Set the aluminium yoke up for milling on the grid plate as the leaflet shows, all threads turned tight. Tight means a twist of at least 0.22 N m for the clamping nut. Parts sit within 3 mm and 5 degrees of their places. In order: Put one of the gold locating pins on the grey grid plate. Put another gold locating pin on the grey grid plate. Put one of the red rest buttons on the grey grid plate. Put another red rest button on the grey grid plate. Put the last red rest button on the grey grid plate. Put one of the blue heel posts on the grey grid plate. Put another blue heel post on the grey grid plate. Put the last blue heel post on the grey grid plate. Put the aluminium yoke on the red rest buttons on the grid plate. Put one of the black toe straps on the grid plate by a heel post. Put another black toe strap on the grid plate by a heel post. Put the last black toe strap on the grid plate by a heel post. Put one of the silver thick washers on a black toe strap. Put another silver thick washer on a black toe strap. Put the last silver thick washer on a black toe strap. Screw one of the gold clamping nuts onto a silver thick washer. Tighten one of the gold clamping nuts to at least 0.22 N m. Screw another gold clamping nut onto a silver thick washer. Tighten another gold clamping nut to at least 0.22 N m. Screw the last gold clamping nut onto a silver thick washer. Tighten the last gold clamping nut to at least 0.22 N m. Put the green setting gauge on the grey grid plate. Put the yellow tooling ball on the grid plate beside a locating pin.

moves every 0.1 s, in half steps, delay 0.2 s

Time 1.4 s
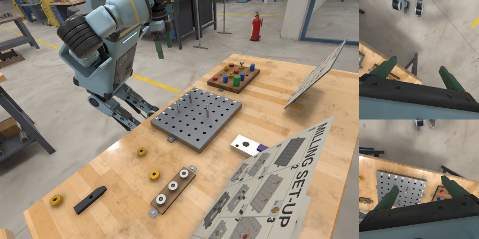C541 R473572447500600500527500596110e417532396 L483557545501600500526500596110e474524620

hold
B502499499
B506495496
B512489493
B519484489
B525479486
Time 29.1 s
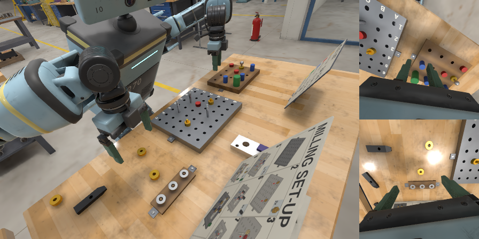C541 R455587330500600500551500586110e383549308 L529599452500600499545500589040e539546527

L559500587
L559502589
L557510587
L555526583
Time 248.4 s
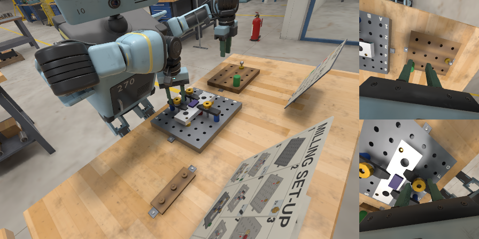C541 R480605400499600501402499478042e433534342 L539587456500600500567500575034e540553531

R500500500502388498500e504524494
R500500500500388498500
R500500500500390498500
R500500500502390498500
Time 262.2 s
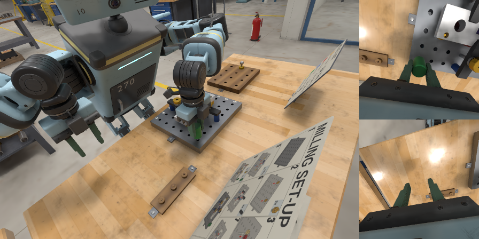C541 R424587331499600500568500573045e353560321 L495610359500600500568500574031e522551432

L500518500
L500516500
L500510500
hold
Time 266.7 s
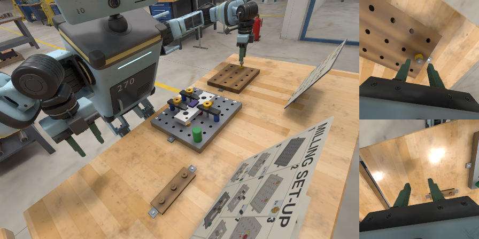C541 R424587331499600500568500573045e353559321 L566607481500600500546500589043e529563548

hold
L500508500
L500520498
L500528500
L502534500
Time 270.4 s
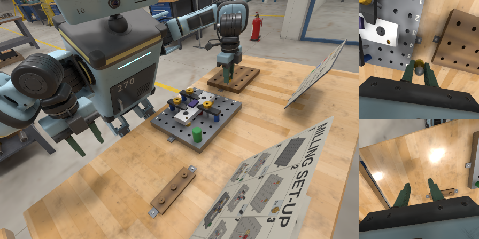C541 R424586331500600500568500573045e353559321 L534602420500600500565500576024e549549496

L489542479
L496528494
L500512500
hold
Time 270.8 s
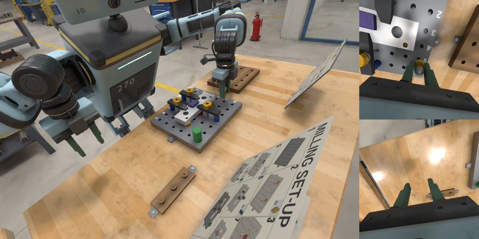C541 R424587331499600500568500573045e353559321 L528611410500600501567500574024e549553485

hold
L500506500
L500512498
L500514498
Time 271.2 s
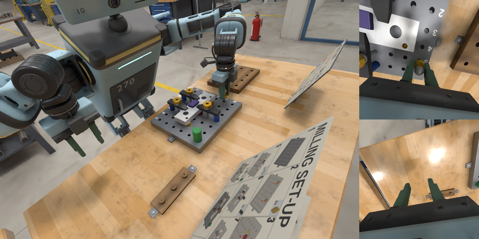C541 R424587331499600500568500573045e353559321 L528613410500600500567500574024e549554485

L500516500
L500520502
L500520500
L500512500
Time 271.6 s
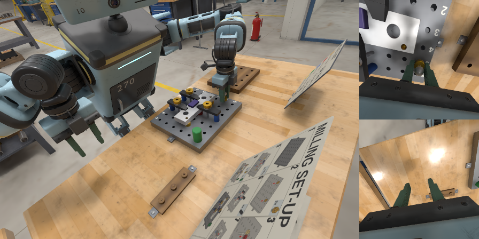C541 R424587331499600500568500573045e353559321 L528617410500600500567500574024e549555484

hold
hold
L500504500500500500513
hold
hold
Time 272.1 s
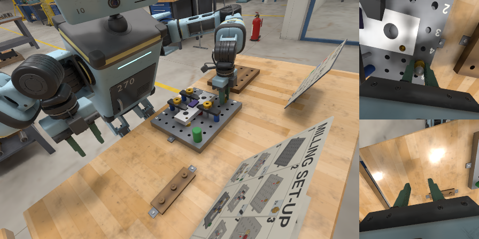C541 R424587331499600500568500573045e353559321 L528618409500600500567500574024e549557484

hold
L500494500
L500482500
L500466500
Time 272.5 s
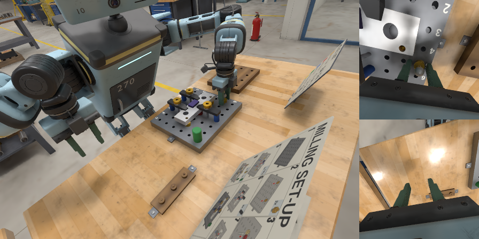C541 R424587331499600500568500573045e353559321 L528619409500600500567500574037e549557484

L500452500
L500438502
L500422502e494460504
L503414514e493456516
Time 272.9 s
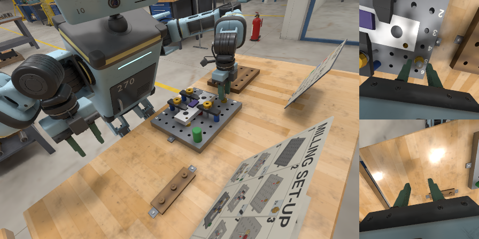C541 R424587331499600500568500573045e353559321 L528610410500600500567500574037e549554485

L506416532
L513428555
L516452575
L519474587
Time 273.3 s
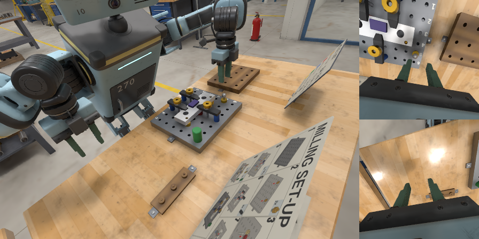C541 R424587331499600500568500573045e353559321 L529592415500600500567500574037e548546489

L521490595
L521498595500502500500e484514599
L519500595
L517500587
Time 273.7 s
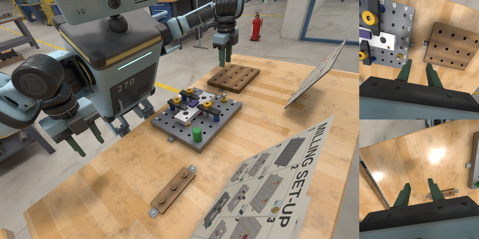C541 R424587331499600500568500573045e353559321 L534587435500600500567500574037e547547507

L516502577
L513500559
L508500536
L505500518
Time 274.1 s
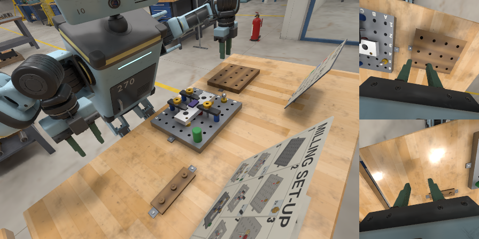C541 R424587331499600500568500573045e353559321 L538587453500600500567500574037e542551527

hold
hold
hold
hold
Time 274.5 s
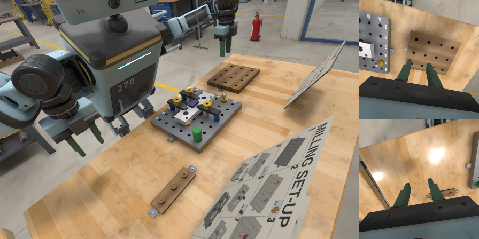C541 R424587331499600500568500573045e353559321 L539587457500600500568500574037e539553532

hold
hold
hold
hold
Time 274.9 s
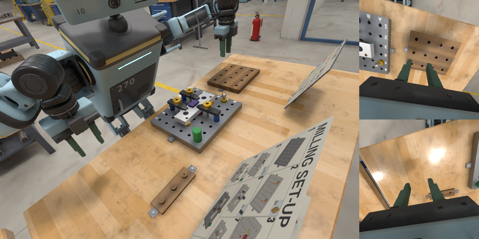C541 R424587331499600500568500573045e353559321 L539587457500600500567500574037e540553532

hold
hold
hold
hold
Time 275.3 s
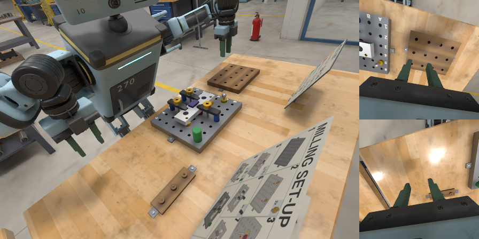C541 R424587331499600500568500573045e353559321 L539587457500600500567500574037e540553532

done
